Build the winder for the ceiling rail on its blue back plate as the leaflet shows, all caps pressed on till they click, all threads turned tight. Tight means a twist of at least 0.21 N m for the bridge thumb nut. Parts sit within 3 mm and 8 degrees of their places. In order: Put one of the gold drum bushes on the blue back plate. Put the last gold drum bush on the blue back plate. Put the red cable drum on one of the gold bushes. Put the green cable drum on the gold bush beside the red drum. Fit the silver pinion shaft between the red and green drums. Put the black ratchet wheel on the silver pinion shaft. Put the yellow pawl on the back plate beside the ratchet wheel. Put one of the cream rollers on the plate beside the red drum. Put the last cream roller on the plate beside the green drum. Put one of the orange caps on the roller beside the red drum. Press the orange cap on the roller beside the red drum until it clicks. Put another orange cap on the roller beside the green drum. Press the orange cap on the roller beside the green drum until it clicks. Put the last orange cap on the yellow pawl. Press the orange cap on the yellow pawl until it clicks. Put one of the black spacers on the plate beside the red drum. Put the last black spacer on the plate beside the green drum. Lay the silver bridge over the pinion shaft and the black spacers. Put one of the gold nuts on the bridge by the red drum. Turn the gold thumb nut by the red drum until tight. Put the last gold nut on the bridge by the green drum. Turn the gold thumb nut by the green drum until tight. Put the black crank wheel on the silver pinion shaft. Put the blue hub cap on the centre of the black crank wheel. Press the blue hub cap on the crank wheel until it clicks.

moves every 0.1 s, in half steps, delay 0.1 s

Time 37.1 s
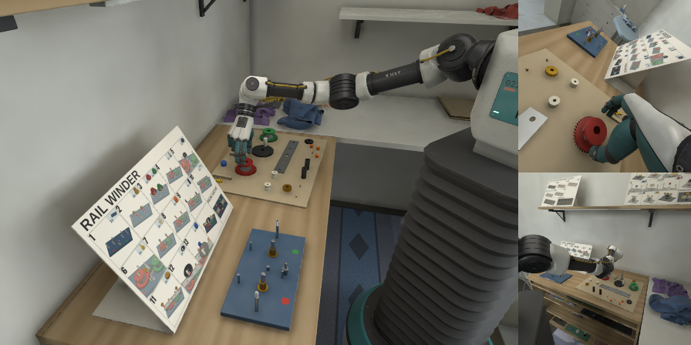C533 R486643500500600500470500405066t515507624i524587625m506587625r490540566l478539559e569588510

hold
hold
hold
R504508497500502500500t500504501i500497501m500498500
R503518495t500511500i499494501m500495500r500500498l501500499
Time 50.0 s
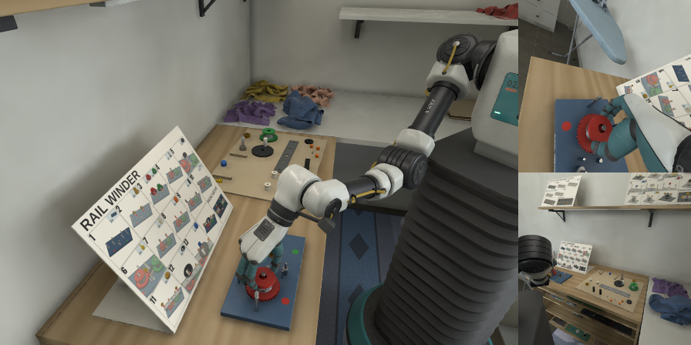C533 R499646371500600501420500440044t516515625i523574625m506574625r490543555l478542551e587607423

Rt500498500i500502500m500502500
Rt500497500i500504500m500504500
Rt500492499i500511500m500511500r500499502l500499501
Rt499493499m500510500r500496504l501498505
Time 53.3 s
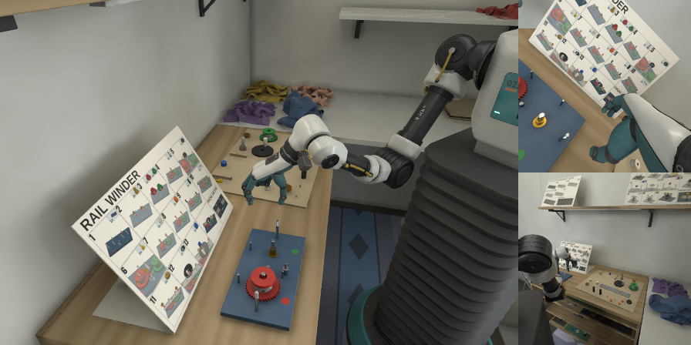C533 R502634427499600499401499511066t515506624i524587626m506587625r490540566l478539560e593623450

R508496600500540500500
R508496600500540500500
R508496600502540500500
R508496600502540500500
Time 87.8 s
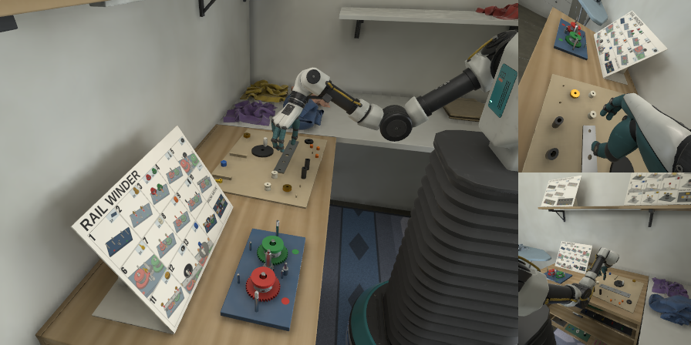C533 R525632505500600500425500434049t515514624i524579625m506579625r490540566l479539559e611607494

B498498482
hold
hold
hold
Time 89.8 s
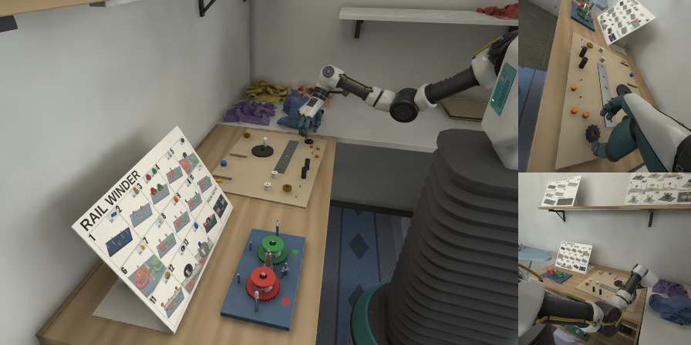C533 R551648554500600499426500433049t515514624i524579625m506579625r490540566l479539559e630606526

hold
hold
R502496498
R502498498t500506500i500495500m500495500
R500508498
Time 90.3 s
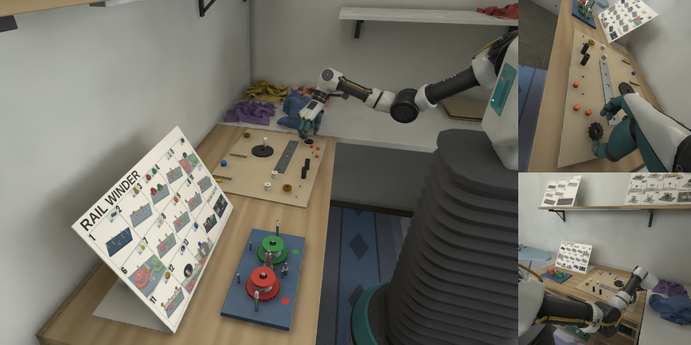C533 R551649554500600500426500433049t515515624i524579625m506579625r490540566l479539559e630606526

R500520500i500495500m500496500
R500524500t500504500
R500522498t500499500i500499500m500501500
R501510496t500505499i500497499m500497499r500500499
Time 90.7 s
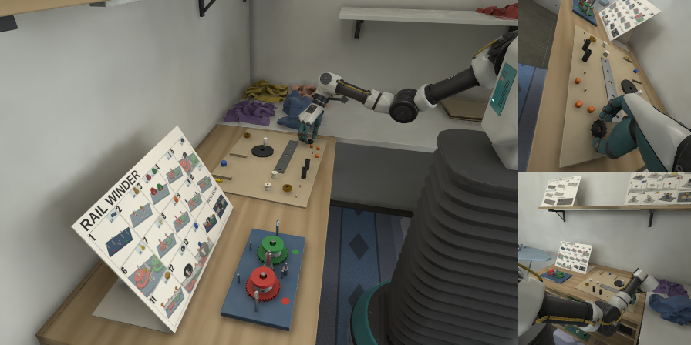C533 R551654555500600500426500433037t515521624i524573625m506574625r490540566l479539559e629606525

R502500498502500502500t499500500i499500500m500499500r499500500
Ri500501500r500500501
Rt500504500i500496500m500497500r500500501
Rm500496500
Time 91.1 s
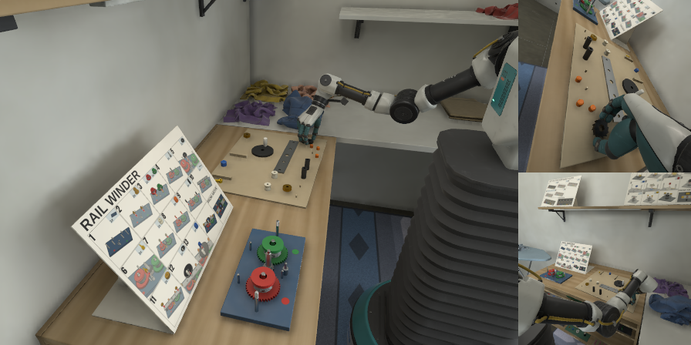C533 R551654555500600501426500433035t515521624i524571625m506572625r490540567l479539559e629606525

Rt500505500m500496500
Ri500501500m500496501
R501500496t499500500i500501500m500496500
Rt499504499i500498500m500499499r500500499
Rt500511497i499495499m500498498r500500497l500500498
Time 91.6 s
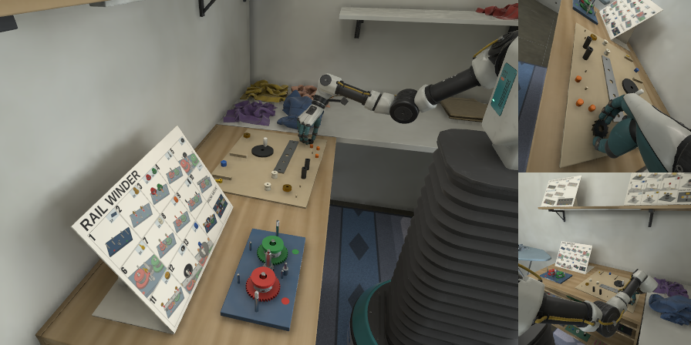C533 R551654555500600501426500433032t516522625i524570625m506568626r490540567l479539559e629606525

Rt501517496i499493498m500496498
R502496498t501515497m500494499r500500497l501500497
R502476498m500494498r500500497
R502450498t501513497i499493499r500500497l501501497
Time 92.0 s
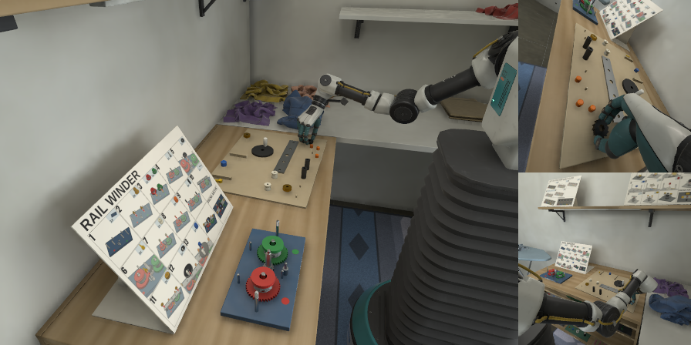C533 R551654555500600500426500433029t515525624i524569625m506569625r490540563l479539557e629606525

R502418498r500500497
R503400495
R502408498r500501497l500500498
R502434498
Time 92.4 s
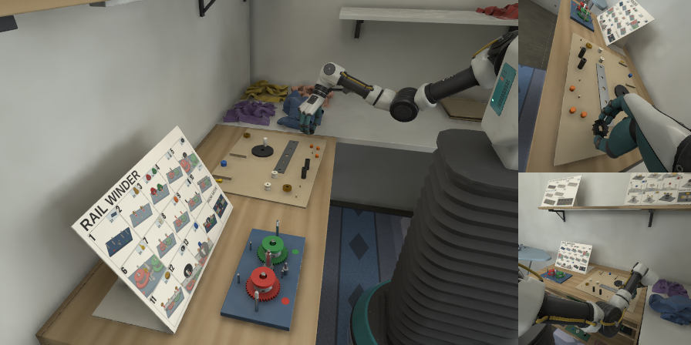C533 R551638555499600501426500433029t515525624i524568625m506568625r490540560l479540554e630604528

R502466498
R502486498r500501498l500501498
hold
hold
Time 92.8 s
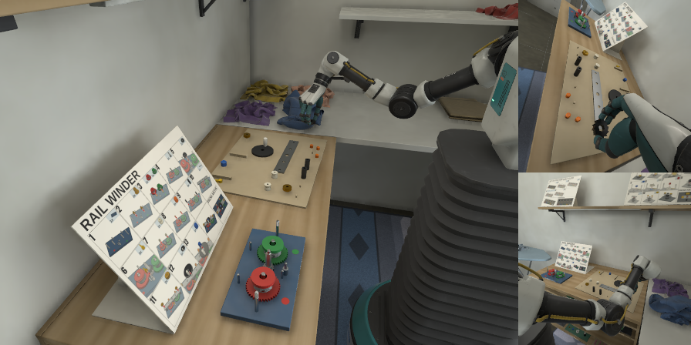C533 R551632555500600501426500433029t515525624i524568625m506568625r490541557l479541552e629603528

Rr499501499l500501500 B500502502
B500509507
B501520515
B501530524
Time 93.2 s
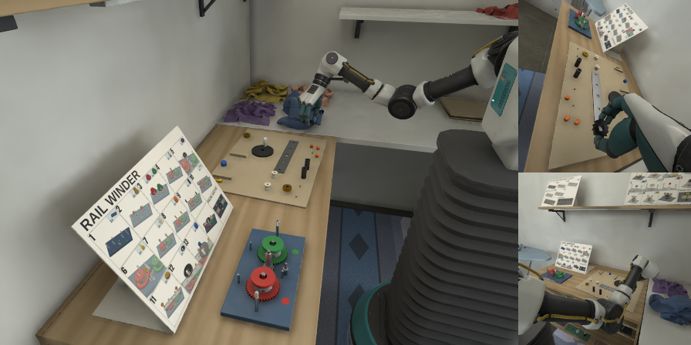C533 R549632552500600500426500432029t515525624i524568625m506568625r490542556l478542551e628603527

B501540531
B501548537
B500555543
B500561549
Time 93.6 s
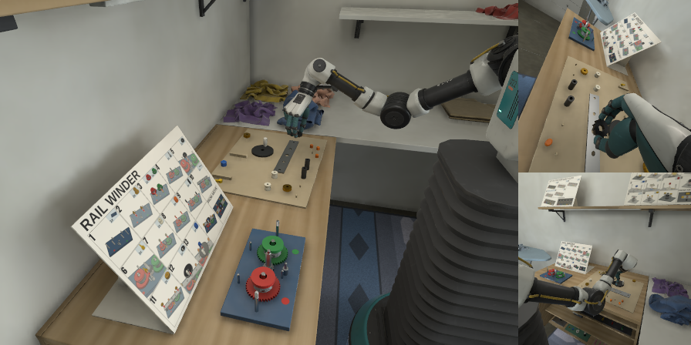C533 R529632516500600500435500424029t515525624i524568625m506568625r490542556l478542551e610603500

B500564551
B500567553
B499568554
B499567553
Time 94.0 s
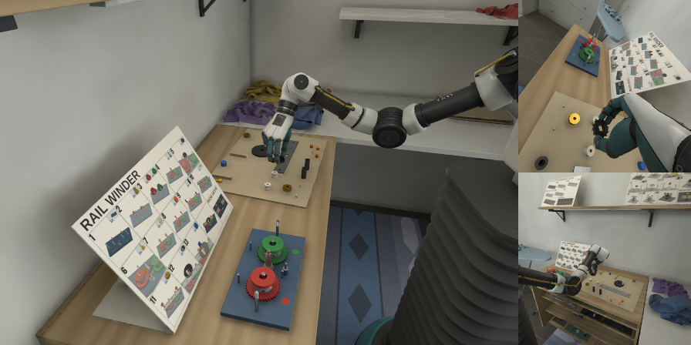C533 R512632473500600500446500416029t515525624i524568625m506568625r490542556l478542551e597603473

B500565551
Rt502512497r500501500 B500560548
B500554543
B500547537
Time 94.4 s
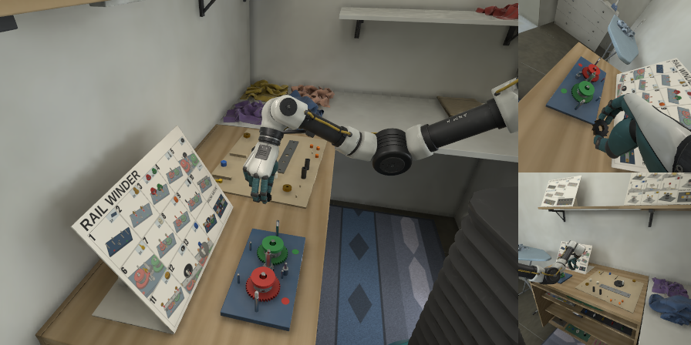C533 R500632418500600501461500408029t516525624i524568625m506568625r490543556l478542551e583603428

B501539531
B501529523
B500519515
B500509507
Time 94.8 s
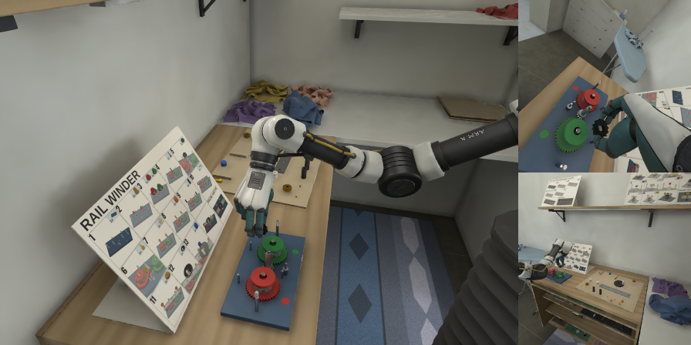C533 R498632393500600501468501405029t516525624i524568625m506568625r490543556l478542551e579603409

hold
hold
hold
hold
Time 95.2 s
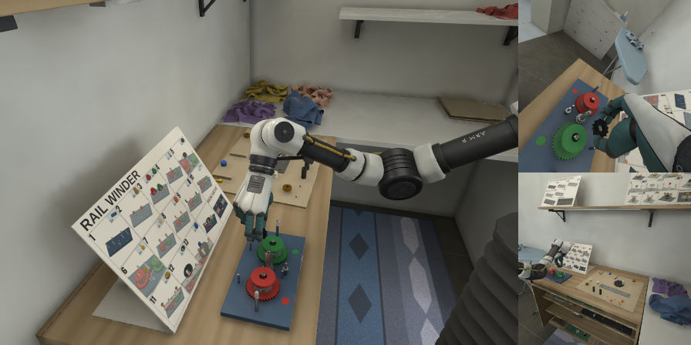C533 R498632393500600500468500405029t516525624i524568625m506568625r490543556l478542551e579603408

hold
hold
hold
hold
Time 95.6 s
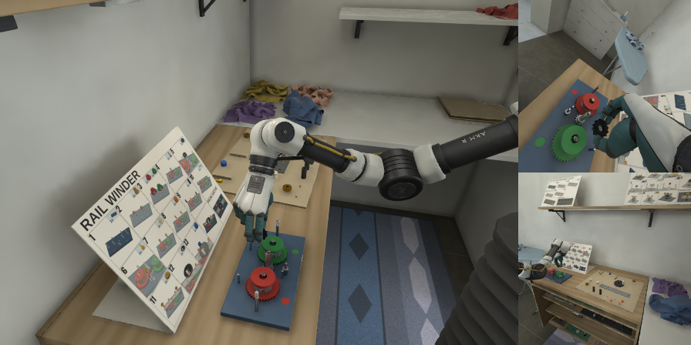C533 R498632392500600500468500405029t516525624i524568625m506568625r490543556l478542551e579603408

R504496497500508500500
R505496493500516500500
R508496490498526500500
R508494488498534500500
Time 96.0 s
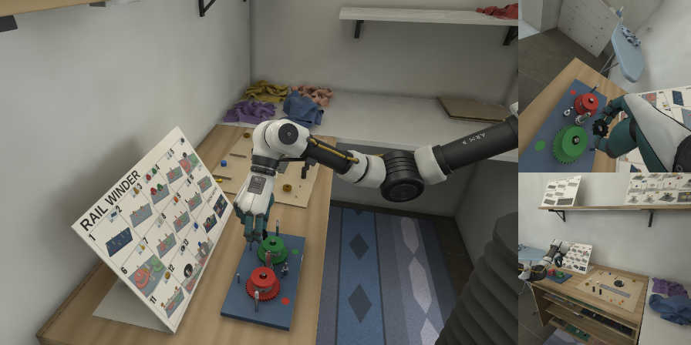C533 R498632392500600500461500408029t516525624i524568625m506568625r490543556l478542551e580604408

R510496490498538500500
R508496488500540500500
R508498488500540500500
R508496488498540500500
